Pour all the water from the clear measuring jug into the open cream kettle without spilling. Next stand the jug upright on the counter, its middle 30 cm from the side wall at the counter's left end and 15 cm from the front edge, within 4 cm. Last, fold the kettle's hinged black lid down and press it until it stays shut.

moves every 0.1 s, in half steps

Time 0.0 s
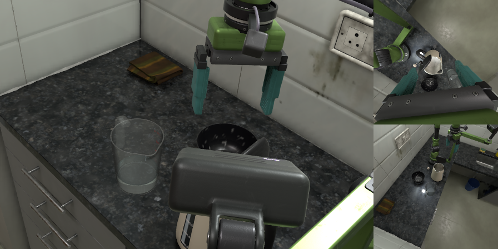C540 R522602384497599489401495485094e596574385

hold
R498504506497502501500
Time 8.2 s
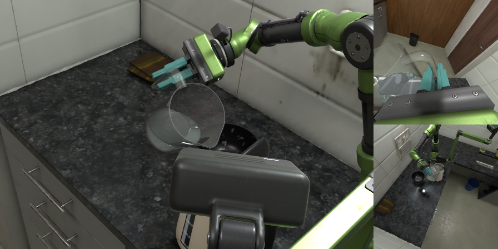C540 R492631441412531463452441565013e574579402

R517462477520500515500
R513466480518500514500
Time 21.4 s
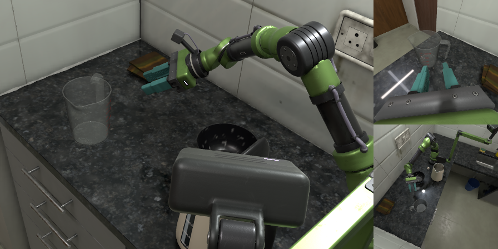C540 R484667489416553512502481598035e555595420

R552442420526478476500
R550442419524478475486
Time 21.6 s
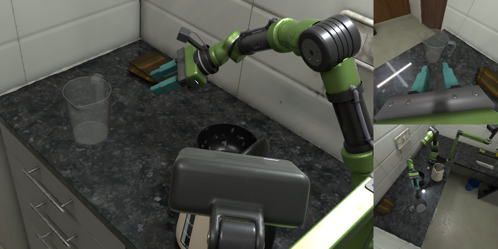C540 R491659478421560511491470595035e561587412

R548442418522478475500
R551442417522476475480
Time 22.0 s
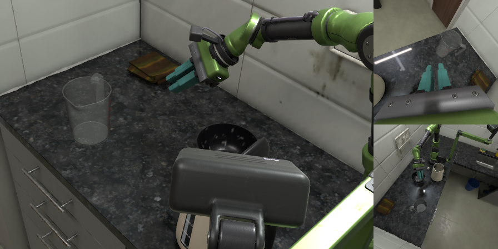C540 R500648463429570509472459587015e578577396

R551444417521474476500
R553446418519474476497
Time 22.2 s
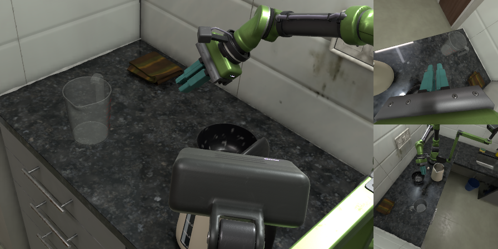C540 R507641452435576509458455578004e589575391

R553448418518474477500
R555450417518472477495
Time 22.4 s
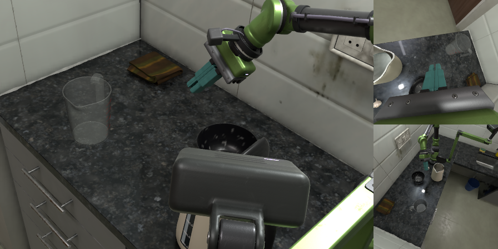C540 R512636443440580508447453571000e600575387

R557452413517472477500
R559452414517472477500e582516477
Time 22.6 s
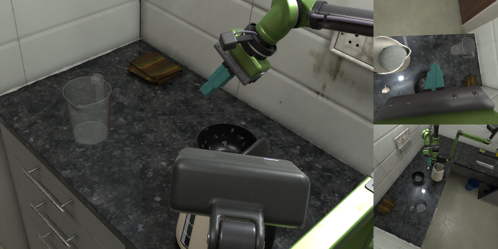C540 R519631434446584507436454562000e609576384

R560456412516470478500
R560460411515468480500
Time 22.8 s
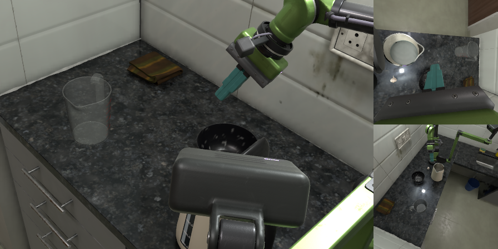C540 R525626424452587506427455552000e618578382

R563468410513468480500
R566474408512468481500
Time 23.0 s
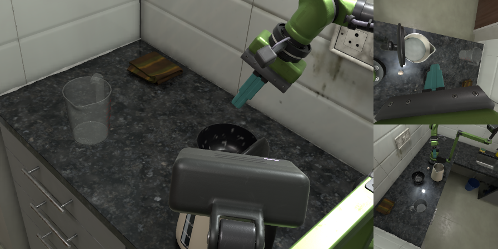C540 R532623415457590506418459540000e625580379

R567484411512468483500
R565494415511470485500e561534496
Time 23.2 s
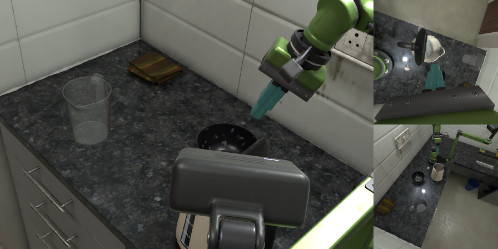C540 R537622408460592505414461532000e631584377

R558508425510472487500e556532502
R550514439508476491500
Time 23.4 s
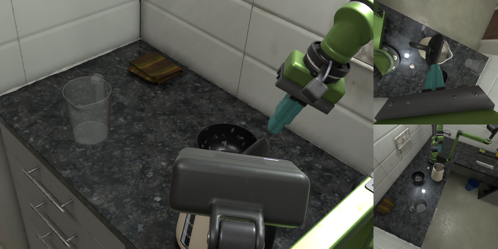C540 R545623398464593505409464519000e638587378

R535512459505484493500
R522508475503490497500
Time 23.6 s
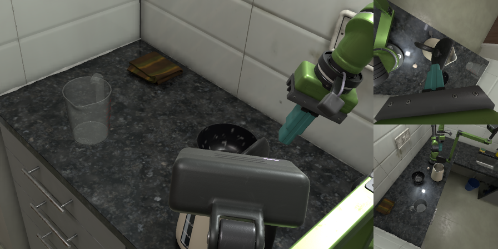C540 R548624395465594505407465514000e641590377

R510504487
hold
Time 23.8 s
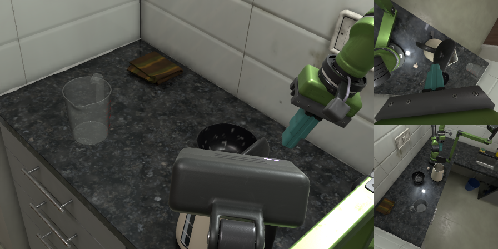C540 R549625393466594505407465512000e643591377

hold
hold
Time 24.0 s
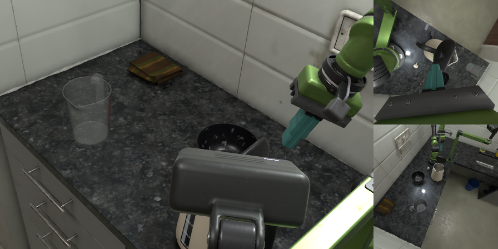C540 R549625393466594505407465512000e643591377

hold
R500508500
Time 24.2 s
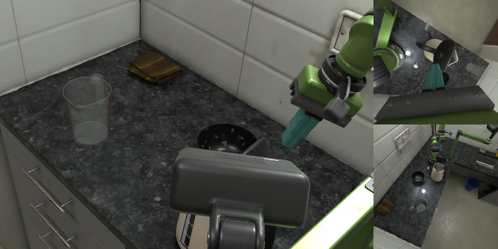C540 R549625393466594505407465512000e643591377

R500520500
R500534500
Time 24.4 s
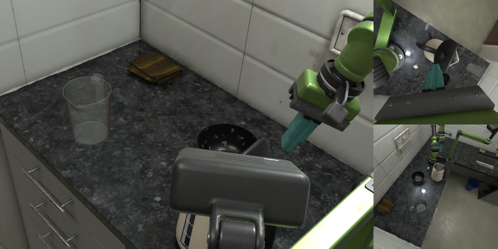C540 R549628393466594505407465512000e643591377

R499546502
R492550508
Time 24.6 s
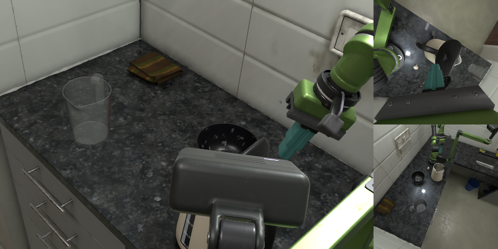C540 R549631393466594505407465512000e644592377

R485546515e491492507
R474530524
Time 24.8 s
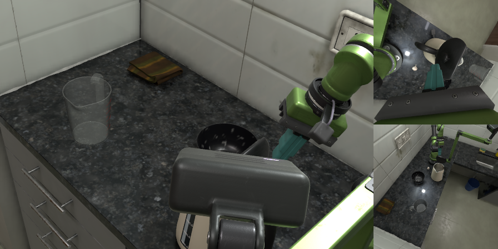C540 R547636395466594505407466512000e643591377

R464514532
R460508537
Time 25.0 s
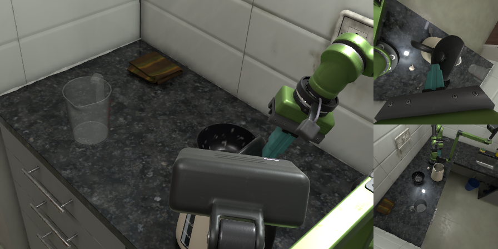C540 R543638399466594505407466512000e639588378

R460510537
R462518534500500500500
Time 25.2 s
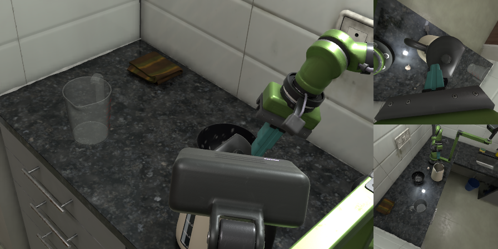C540 R538640403466594504407466512000e634585379

R464526532
R470534529
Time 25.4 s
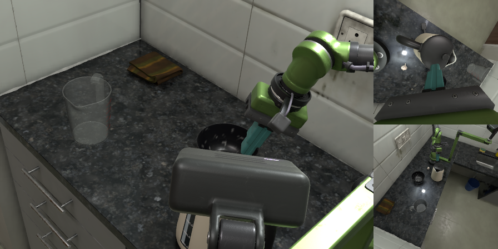C540 R535643406466594504407466512000e629582380

R474538524
R479538519
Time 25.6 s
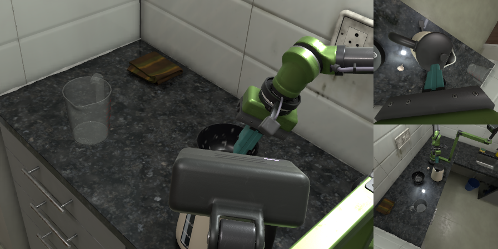C540 R532647409466594504407466512000e625580381

R486534513
R490528509
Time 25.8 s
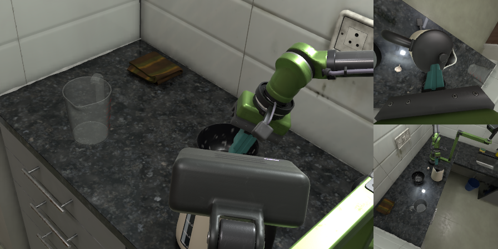C540 R531650410466594504407466512000e622579382

R494522504
R497518503
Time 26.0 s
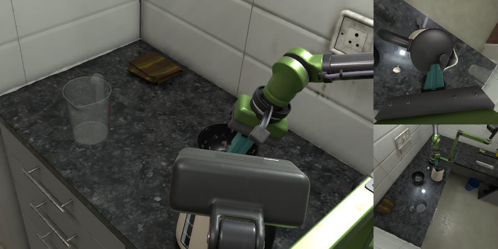C540 R530653410466594505407466512000e620579382

R499516502
R499516502
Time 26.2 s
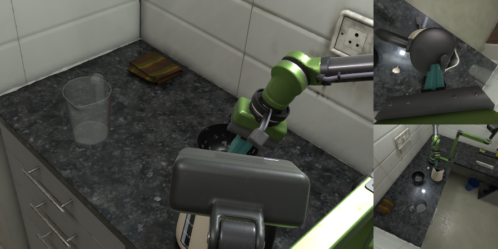C540 R530654410466594504407466512000e620578382

R499514502
R499512502
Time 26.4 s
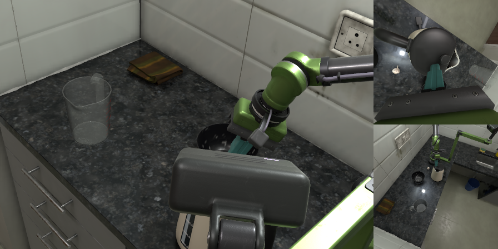C540 R530654410466594504407466513000e619578382

R499512502
hold
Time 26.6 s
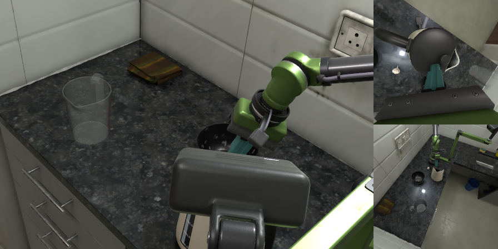C540 R530654410466594504407465513000e620578382

hold
R501504503
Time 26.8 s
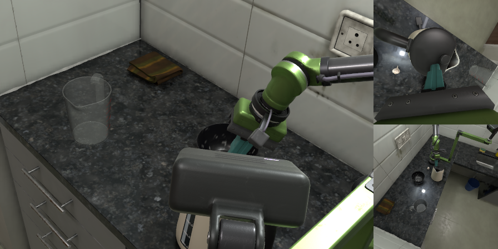C540 R530654410466594504407465512000e620578382

R502492501
R506472501e516506503
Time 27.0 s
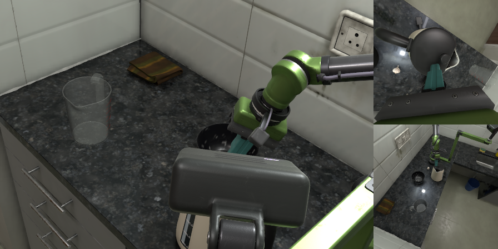C540 R530653410466594504407466513000e620578382

R509452499502500501538
R512436498
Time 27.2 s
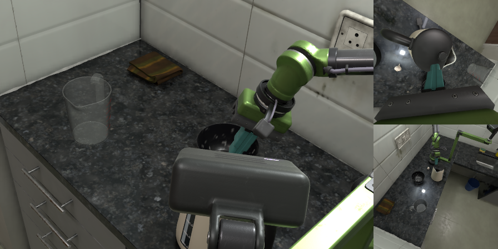C540 R531647410466594505407465512000e622579382

R512428498500500500540
R512426498500500500540
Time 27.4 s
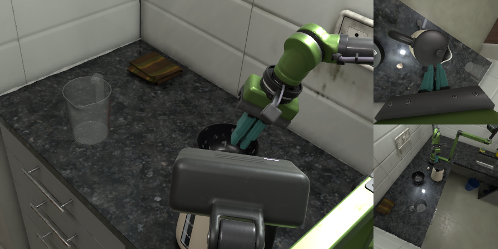C540 R533639410466594504407465512016e625580382

R512428498501500498540
R512434498501500498540
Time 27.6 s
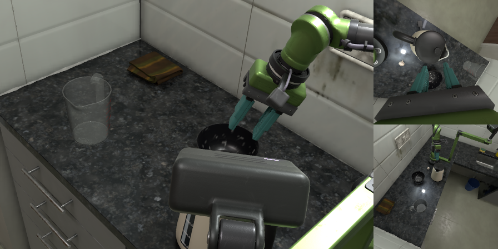C540 R534632410466594505407466512045e626581381

R510444498500500500540
R507460499500500500540
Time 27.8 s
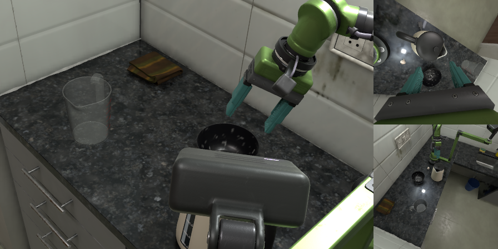C540 R535626410466594505407465512074e627581381

R504474500498500499527
hold
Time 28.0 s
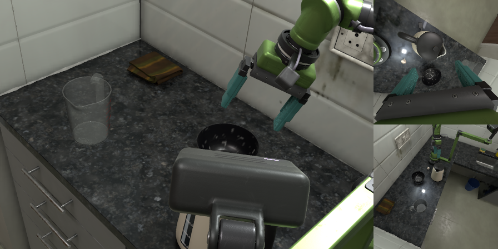C540 R535624410466594504407466512094e627581380

R500498500500500500500
hold
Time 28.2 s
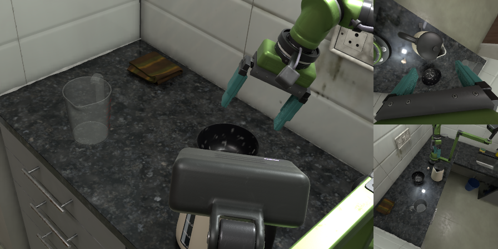C540 R535624410466594504407466512094e627581381

R500500500
hold
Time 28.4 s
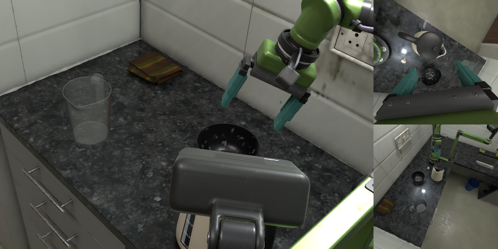C540 R535624410466594505407466512094e627581380

hold
hold
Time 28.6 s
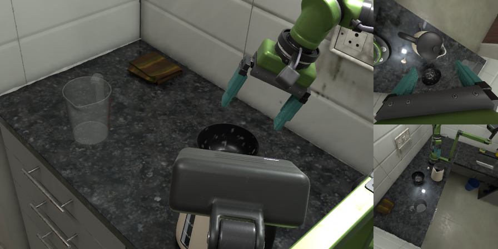C540 R535624410466594505407466512094e627581380

hold
hold
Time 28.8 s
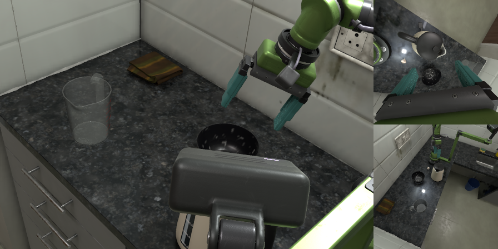C540 R535624410466594505407466512094e627581380

hold
hold
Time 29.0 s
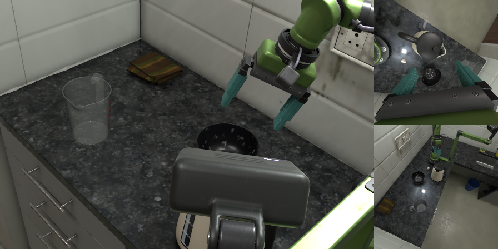C540 R535624410466594505407466512094e627581380

hold
hold
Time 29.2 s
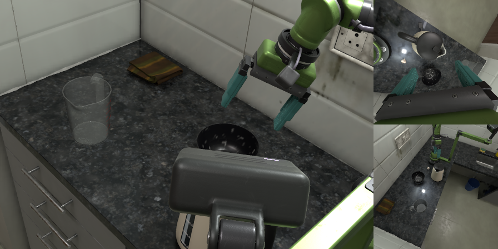C540 R535624410466594505407466512094e627581380

hold
hold
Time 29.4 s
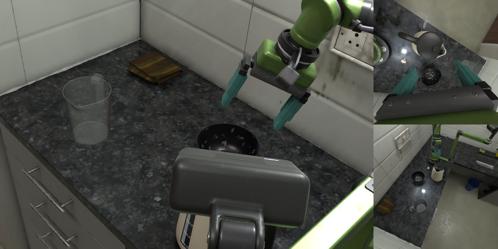C540 R535624410466594505407466512094e627581380

done
